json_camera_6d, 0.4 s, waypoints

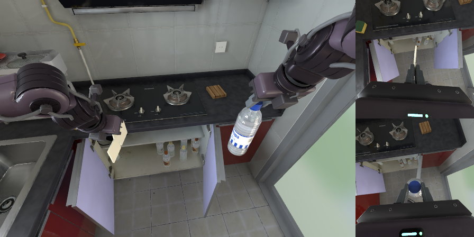R 216 -42 434, -5 28 96, 100 -7 7, 31. L -217 44 547, 5 29 96, 100 7 -7, 3. Base. Head 0 44. Camera 1528, 0 -72 -69
{"right": {"position": [0.216, -0.042, 0.434], "rotation": [-0.083, -0.959, 0.272, 0.995, -0.067, 0.067], "gripper": 0.031}, "left": {"position": [-0.217, 0.044, 0.547], "rotation": [0.086, -0.954, 0.286, 0.995, 0.069, -0.069], "gripper": 0.003}, "base": [0.000, 0.000, 0.000], "head": [0.000, 0.760]}

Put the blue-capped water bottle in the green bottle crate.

{"right": {"position": [0.215, -0.042, 0.429], "rotation": [-0.083, -0.960, 0.267, 0.995, -0.068, 0.066], "gripper": 0.000}, "left": {"position": [-0.218, 0.045, 0.544], "rotation": [0.085, -0.956, 0.282, 0.995, 0.068, -0.071], "gripper": 0.000}, "base": [-0.008, 0.023, 0.088], "head": [0.001, 0.760]}
